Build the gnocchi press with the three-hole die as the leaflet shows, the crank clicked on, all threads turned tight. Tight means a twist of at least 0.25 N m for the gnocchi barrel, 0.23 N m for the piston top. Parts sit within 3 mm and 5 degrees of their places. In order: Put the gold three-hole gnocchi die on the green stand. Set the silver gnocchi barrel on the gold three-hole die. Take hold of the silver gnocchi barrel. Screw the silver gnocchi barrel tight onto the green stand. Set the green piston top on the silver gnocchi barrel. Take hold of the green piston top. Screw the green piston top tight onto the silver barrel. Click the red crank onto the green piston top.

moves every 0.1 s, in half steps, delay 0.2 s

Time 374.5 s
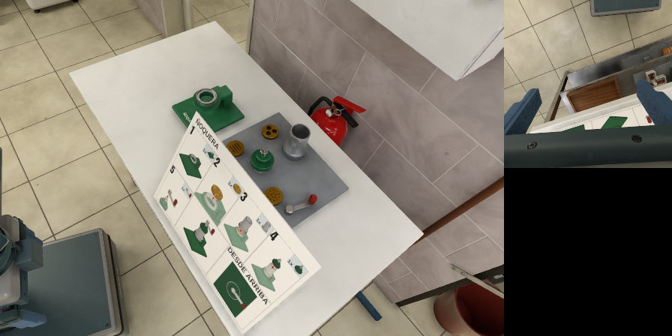C558 R431641278501600500465500594110e360541311

hold
B504500504
B515500514
B531501529
B545502542
R505502504 B555503551
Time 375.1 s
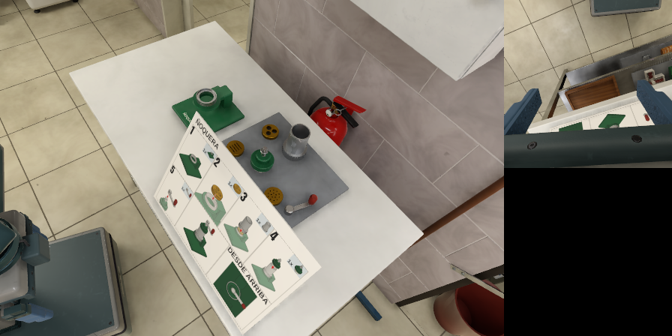C558 R437641284501600501462500592110e366541314

B560503555
B561503555
B557503552
B549502545
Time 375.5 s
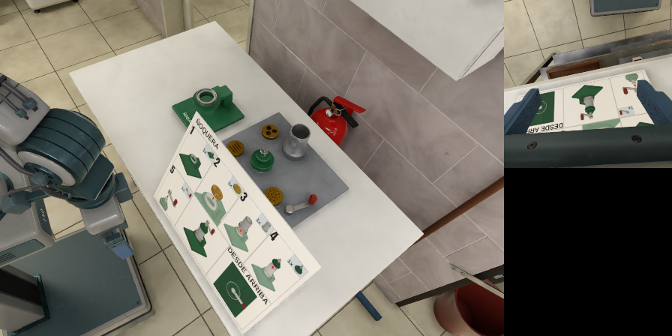C558 R459641307501600501450500586110e381541325

R498498499 B537501533
B522501519
hold
R495498496
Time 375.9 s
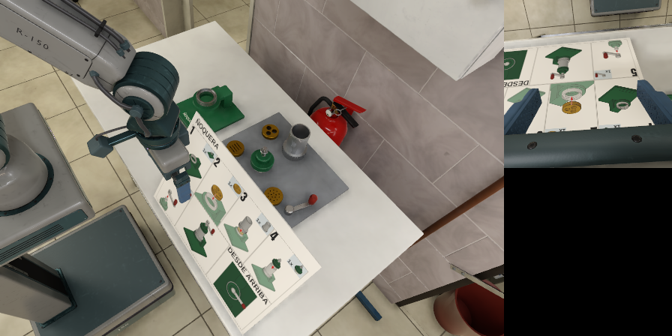C558 R476641330501600500440500580110e397541340

hold
hold
hold
hold
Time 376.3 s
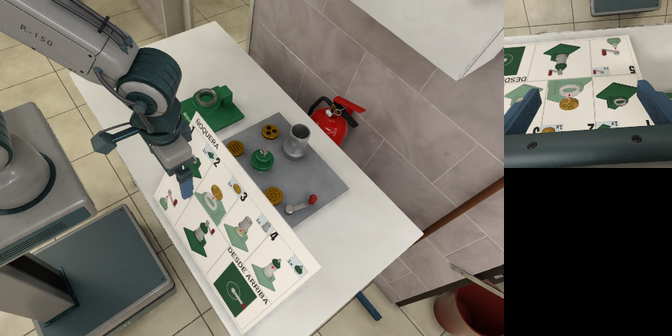C558 R476641331501600501439500580110e399541341

R505488504
R513476515
R533470538
R551472560
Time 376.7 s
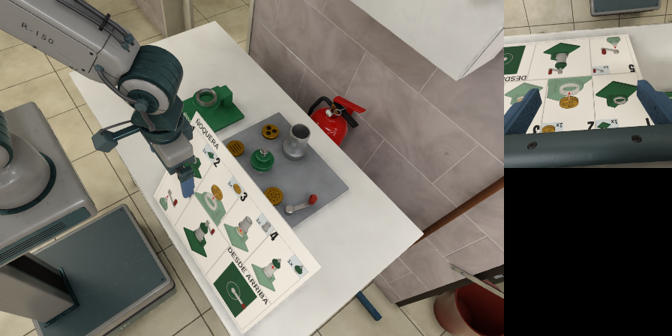C558 R476639331501600501439500580110e399541341

R568482576500492500500
R573492583500484500500
R573502588500476500500
R573512588500470500490
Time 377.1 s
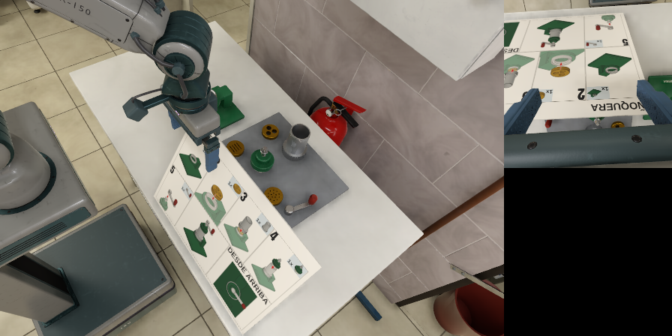C558 R488634344501600501436500577110e404542345

R572522587500466500500
R570528586500466500493
R568536585500466500500
R565544582501466498492
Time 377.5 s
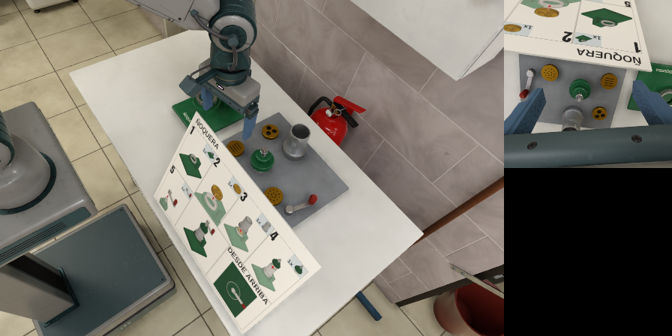C558 R503637363500600500421500562093e419548356

R562552578501468498500
R559558577501468498493
R555566575500466500500
R552572571500466500500
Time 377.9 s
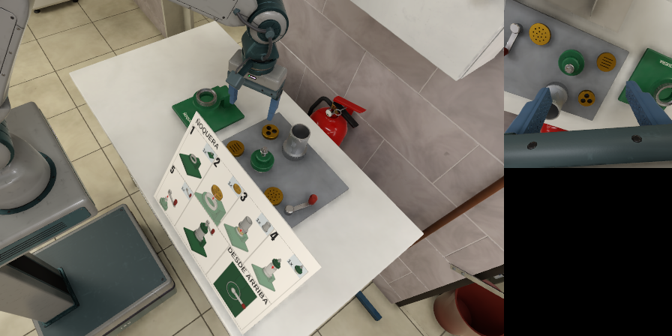C558 R516646380500600500409500541078e433558365

R548580567503466499500e556568540
R542586564503466499500e551570537
R535592561501466498500
R532596553501466498497
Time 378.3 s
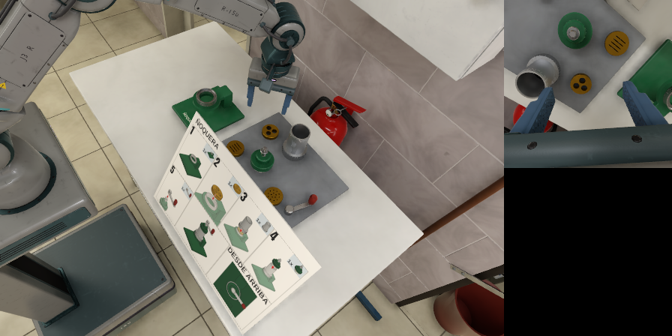C558 R527662395499600500402499517078e446571373

R525600545500466500497
R521604541501468498500
R513602533501470498500
R509592524501472498500
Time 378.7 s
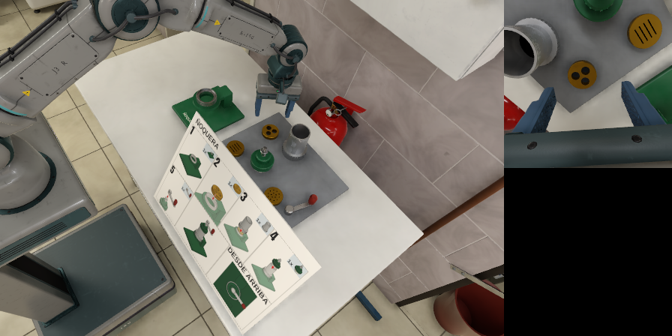C558 R533682406499600500400499493075e456587379

R505570513501478498500
R502546505500486500500
R500520500
hold
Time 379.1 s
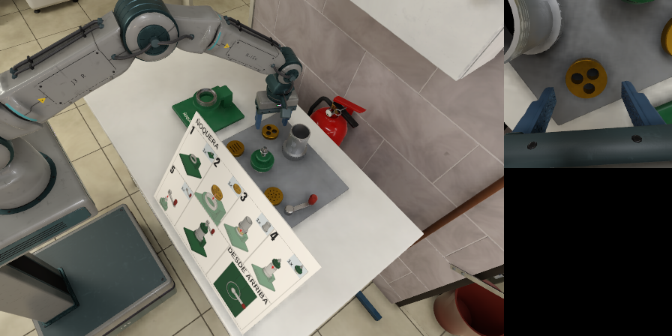C558 R535699411500600500403500475075e462600382

hold
hold
hold
hold
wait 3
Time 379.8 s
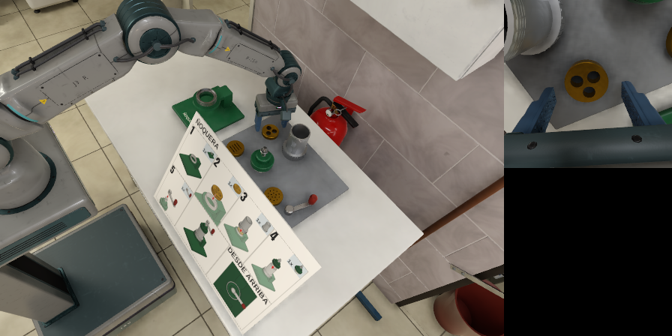C558 R535701411500600500403500474075e463602382

R503508495
R502516490
R502522492500498500500
R500520496
R500512500
hold
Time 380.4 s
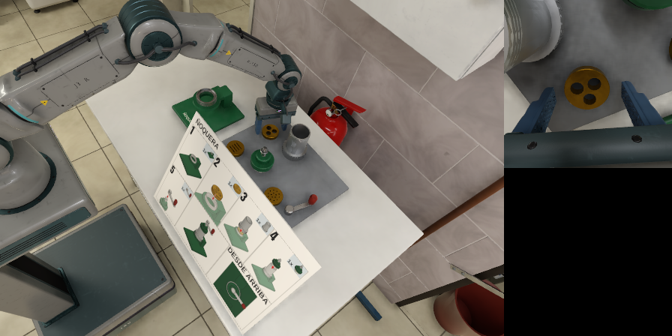C558 R535704409500600500404500474075e464603382

hold
R500498500500500500460
R500498500500500500460
R500500500500500500460
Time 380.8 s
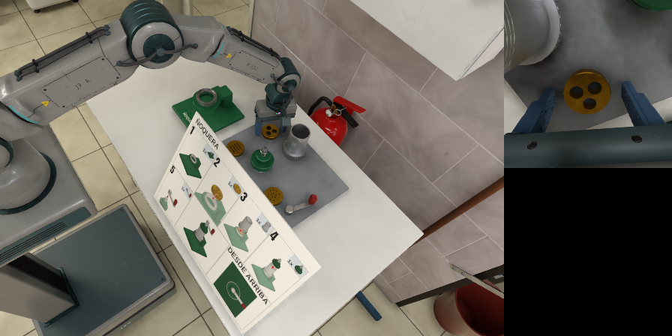C558 R535705409500600500404500473075e464604382

R500500500501500498490
R500500500501500498490
R500500500500500500490
hold
